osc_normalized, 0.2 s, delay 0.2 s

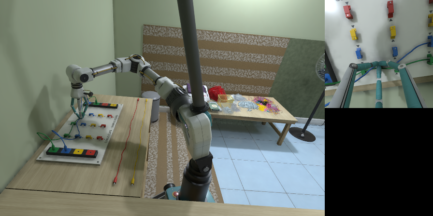R 654 -402 35, 0 0 -100, 81 58 0, 0, tips 0 -5 200, 5 3 201, -7 5 201. Base. Camera 466 718 732, -25 -83 -49, -97 24 8

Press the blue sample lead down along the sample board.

[-0.135, 0.035, -0.005, -0.009, 0.003, 0.126, 0.94, 0.000, 0.000, 0.000, 0.000, 0.000, 0.000, 0.000, 0.000, 0.000, 0.000, 0.000, 0.000]
